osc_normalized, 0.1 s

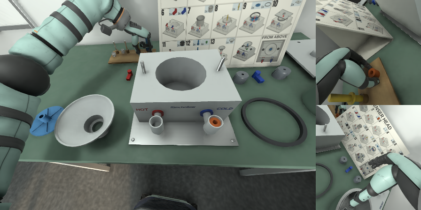R 532 -309 220, 0 0 -100, 91 43 0, 81, tips 13 -10 103, 18 89 104, 3 90 105. L 736 148 28, 0 0 -100, -31 95 0, 13, tips 13 -21 105, 13 -57 106, 5 -36 62. Base. Camera 318 14 285, 55 14 -83, 14 -99 -7

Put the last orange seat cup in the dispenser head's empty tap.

[0.000, 0.000, 0.000, 0.000, 0.000, 0.000, -1.00, 0.000, 0.000, 0.000, 0.000, 0.000, 0.000, 0.000, 0.000, 0.000, 0.000, 0.000, 0.000, 0.000, 0.000, 0.000, 0.85, 0.000, 0.000, 0.000, 0.000, 0.008, 0.000, 0.000, 0.000, 0.000, 0.000, 0.000, 0.000]
